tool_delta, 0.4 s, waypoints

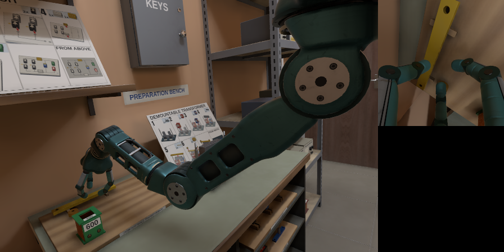R -369 319 665, -38 92 11, 55 32 -77, 39, tips 0 -28 152, 24 14 153, -24 14 152. Base. Camera 1203, -2 20 98, 99 11 0

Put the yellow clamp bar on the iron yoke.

R488483510472504487501i500500500m500500500 B500500500
